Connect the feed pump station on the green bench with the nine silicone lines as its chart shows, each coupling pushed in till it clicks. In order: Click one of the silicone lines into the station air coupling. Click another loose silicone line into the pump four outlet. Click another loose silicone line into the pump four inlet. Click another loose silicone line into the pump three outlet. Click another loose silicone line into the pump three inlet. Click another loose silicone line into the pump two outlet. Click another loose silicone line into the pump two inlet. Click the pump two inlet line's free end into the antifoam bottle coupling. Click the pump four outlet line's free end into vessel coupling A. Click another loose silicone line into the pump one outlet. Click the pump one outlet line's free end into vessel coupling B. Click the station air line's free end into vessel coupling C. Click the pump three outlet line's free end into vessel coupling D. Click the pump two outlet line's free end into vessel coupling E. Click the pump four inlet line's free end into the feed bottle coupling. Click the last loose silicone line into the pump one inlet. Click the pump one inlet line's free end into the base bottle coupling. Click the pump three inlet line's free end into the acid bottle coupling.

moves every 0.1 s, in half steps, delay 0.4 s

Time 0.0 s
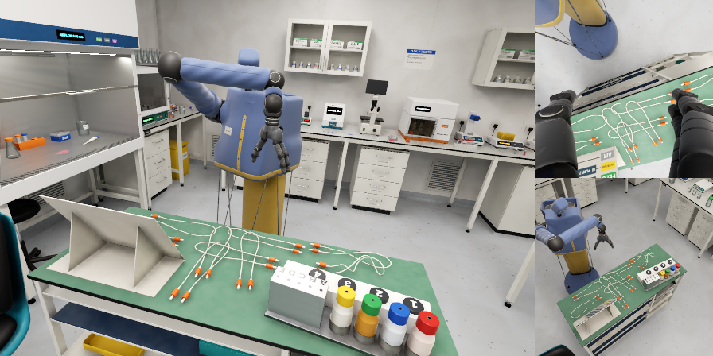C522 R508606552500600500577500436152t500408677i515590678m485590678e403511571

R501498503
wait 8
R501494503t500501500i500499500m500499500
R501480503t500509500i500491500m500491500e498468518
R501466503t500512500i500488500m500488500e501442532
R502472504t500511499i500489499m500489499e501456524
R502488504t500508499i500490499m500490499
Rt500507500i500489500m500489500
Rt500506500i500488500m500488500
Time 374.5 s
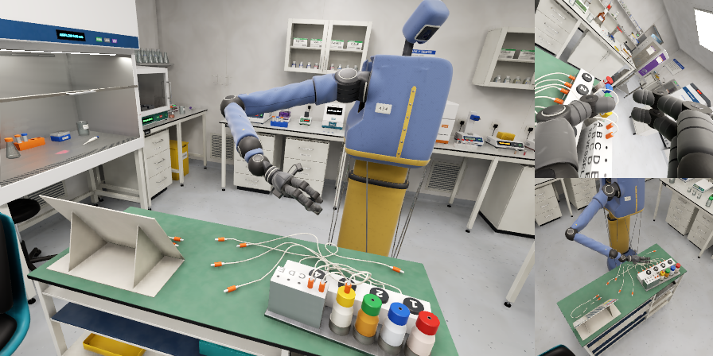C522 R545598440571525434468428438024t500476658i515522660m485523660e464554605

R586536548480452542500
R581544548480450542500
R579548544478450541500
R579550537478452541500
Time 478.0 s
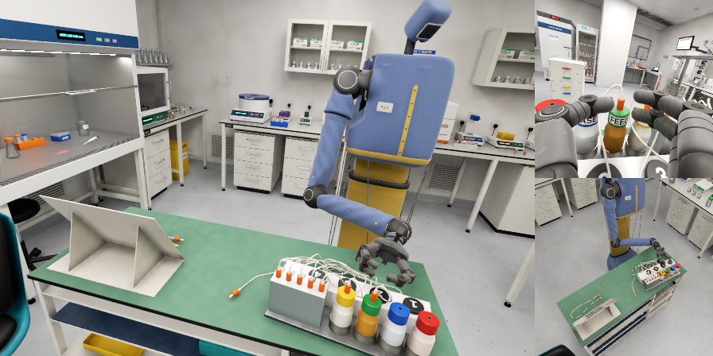C522 R585630406447501416416486553026t500475658i515523660m485523660e570648565

hold
R505498503
hold
hold
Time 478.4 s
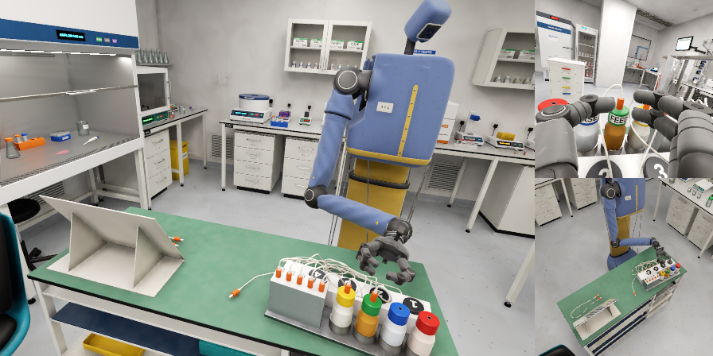C522 R586630407446501416417486553024t500476658i515523660m485523660e570649565

hold
R503488514501500503500
R505476529502496508500e496508528
R506458542505490525500
R506442547511484543500
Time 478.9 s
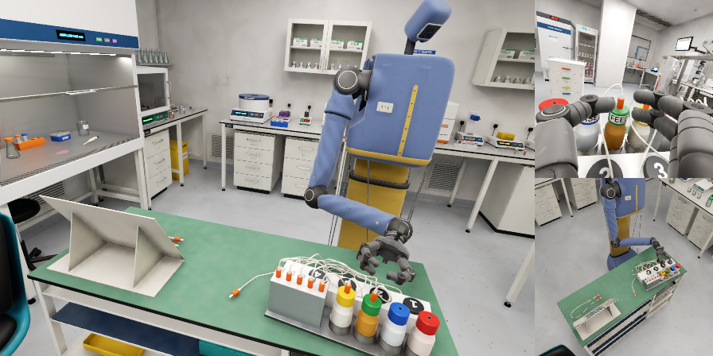C522 R586630407446501416417486553024t500476658i515523660m485523660e570649566

R503426540513478554500e386472529
R503418528512476558500e373460516
R504412519512478563500e371450507
R502414516510478561500e374442504
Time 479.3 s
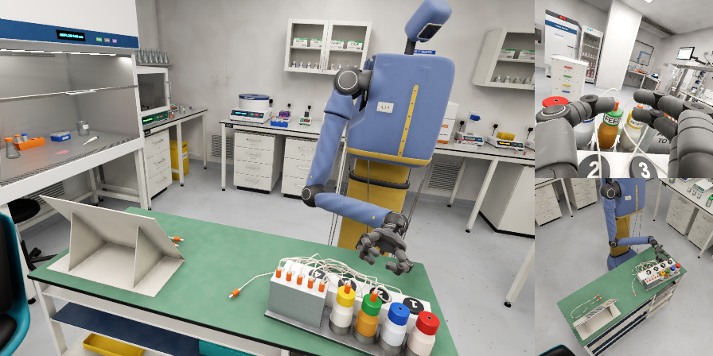C522 R587624414450497413417474548024t500476658i515523660m485523660e567650571

R485416519510478561500e358426513
R468426527510480561500e347412527
R453442532508482558500e345400540
R446460532507482555500
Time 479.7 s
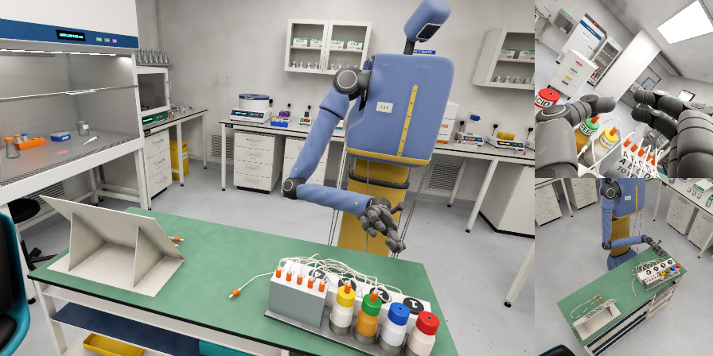C522 R588607419468489406430436531024t500476658i515523660m485523660e544643575

R442474531507482555500
R440484530507482555500
R439490532506482554500e382374569
R436496537506484554500e393370574
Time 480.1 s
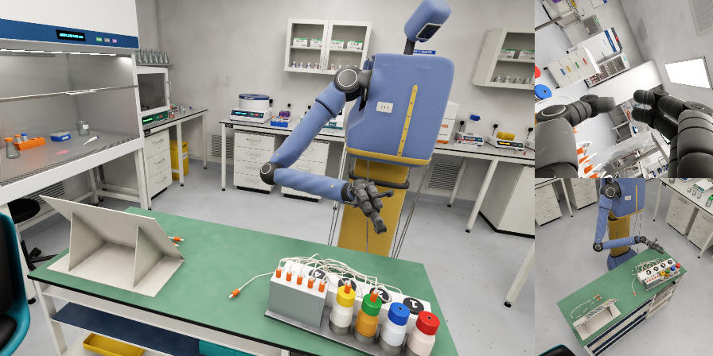C522 R580594425487487402460410517024t500476658i515523660m485523660e515626580

R436500544507484555500
R437506552508482558500
R439510558507480562500
R440516566506480564500
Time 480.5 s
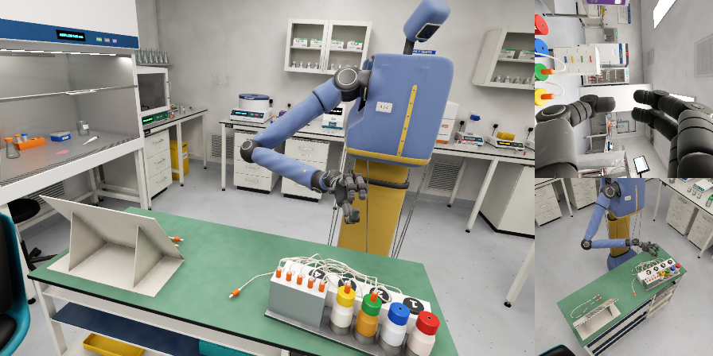C522 R567591432503490401497401510024t500476658i515523660m485523660e489603593

R444520571507480562500
R451526576509478563500
R455528576509478563500
R454532578507478562500
